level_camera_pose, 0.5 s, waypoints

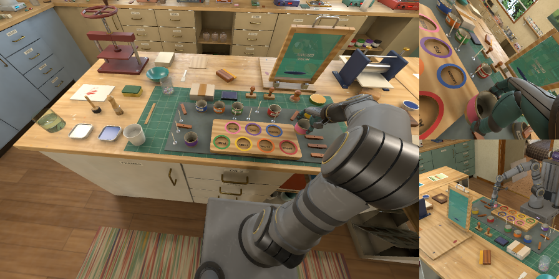R 387 483 418, 5 100 1, -16 0 99, 52, tips 13 4 104, 18 69 105, 3 68 105. Base. Head 6 54. Camera 572, 0 81 58, 100 0 0
R597621354505600501484500599052t500500500i500500500m500500500 B500500500 E500500

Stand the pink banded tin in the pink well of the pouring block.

R561620358509600501484500599037t500504500i500498500m500499500
